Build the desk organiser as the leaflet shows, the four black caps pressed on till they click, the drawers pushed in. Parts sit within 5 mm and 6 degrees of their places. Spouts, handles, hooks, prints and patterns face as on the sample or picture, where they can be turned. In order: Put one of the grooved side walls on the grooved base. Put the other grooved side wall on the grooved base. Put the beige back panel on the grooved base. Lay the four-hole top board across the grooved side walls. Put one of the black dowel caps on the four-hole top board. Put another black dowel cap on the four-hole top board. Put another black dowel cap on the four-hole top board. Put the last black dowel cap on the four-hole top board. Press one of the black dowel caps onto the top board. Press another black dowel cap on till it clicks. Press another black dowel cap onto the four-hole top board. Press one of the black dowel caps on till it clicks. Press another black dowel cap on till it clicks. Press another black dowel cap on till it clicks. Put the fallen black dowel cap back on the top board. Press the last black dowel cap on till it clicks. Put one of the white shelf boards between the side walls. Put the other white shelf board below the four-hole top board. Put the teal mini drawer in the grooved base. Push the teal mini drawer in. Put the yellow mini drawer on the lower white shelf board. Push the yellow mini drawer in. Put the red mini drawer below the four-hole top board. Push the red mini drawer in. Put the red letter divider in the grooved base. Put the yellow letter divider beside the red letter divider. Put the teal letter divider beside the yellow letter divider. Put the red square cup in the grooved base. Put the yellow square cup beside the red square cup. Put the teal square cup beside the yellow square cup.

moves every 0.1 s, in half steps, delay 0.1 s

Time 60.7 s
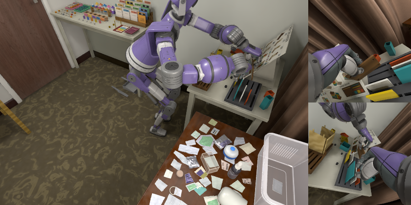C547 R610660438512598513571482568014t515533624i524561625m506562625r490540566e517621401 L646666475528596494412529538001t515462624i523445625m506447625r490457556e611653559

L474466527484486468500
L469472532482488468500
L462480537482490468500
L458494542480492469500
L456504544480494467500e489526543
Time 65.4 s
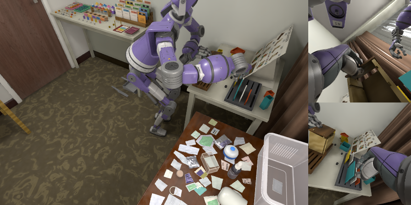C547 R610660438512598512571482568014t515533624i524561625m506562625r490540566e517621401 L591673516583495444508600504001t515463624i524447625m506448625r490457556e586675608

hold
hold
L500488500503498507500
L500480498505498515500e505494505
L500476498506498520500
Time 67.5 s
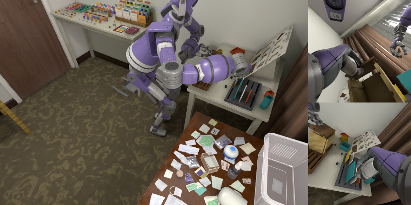C547 R610660438512598512571482568014t515533624i524561625m506562625r490540566e517621401 L591672517583506444496600504001t515463624i523447625m506447625r490457556e586675609

L500518500
L500516500
L500510500
hold
hold
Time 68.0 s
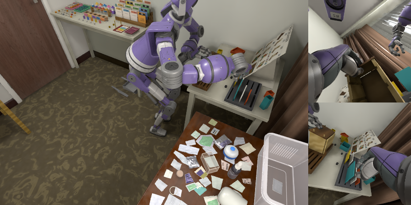C547 R610660438512598512571482568014t515533624i524561625m506562625r490540566e517621401 L591675517583506444496600504001t515463624i523446625m506447625r490457556e585676608

L500502500t501489497i499506498m499508497
L500500500500500500500t500496499i500502499m500503499
Lt500501500i500499500m500499500
Li500499500
Lt500502500i500498500m500498500
Lt500502500i500498500m500498500
Lt500505500i500494500m500493500r500501502
Li500494500m500493500r500501505
Li500495500r500503506
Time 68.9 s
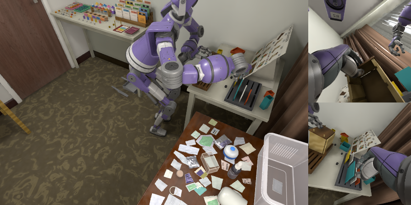C547 R610660438512598512571482568014t515533624i524561625m506562625r490540566e517621401 L591675517583506444496600504012t515467624i524440625m506440625r490458557e585676608

Lr500502506
Lr500501505
L495500503
L472500519r500500502e490502508
L447498536e480504518
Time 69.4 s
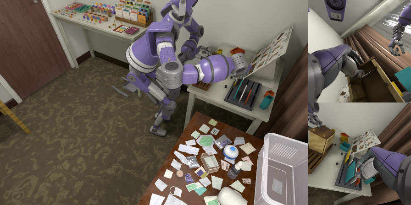C547 R610660438512598512571482568014t515533624i524561625m506562625r490540566e517621401 L590675517583506444496600504018t515469624i524437625m506437625r490460565e585676608

L445484539495502493500r500500501e475502523
L457468528488504487500e472502525
L481452494482506480500e491508496
L500444459479506475500
L514442433482506478500
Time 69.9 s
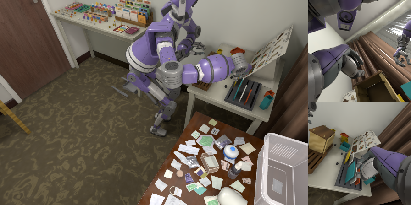C547 R610660438512598512571482568014t515533624i524561625m506562625r490540566e517621401 L580669523581495442504600497018t515469624i524437625m506437625r490460566e580677612

L518442422487504485500
L520444416495502495500
L519450412503500505500e525518419
L515462409514496513500e514520415
L509476408520494521500e498526414
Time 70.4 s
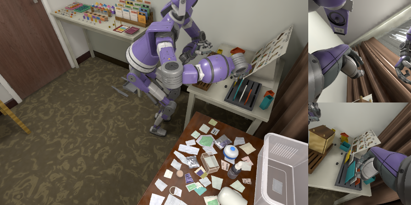C547 R610660438512598512571483568014t515533624i524561625m506562625r490540566e517621401 L584654503579482441514598488018t515469624i524437625m506437625r490460566e587682594

L501502416521494525500e482530421
L494526429519496525500e473530433
L494524460513498515500
L497512485
hold
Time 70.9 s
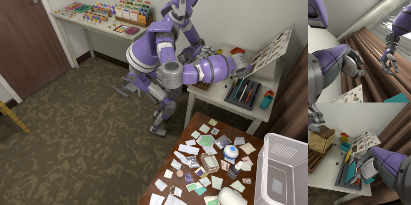C547 R610660438512598512571482568014t515533624i524561625m506562625r490540566e517621401 L585655483583505444496600504018t515469624i524437625m506437625r490460566e584689576

hold
L500500500 B499500501
B492501508
B479503522
B464506537
B451508550
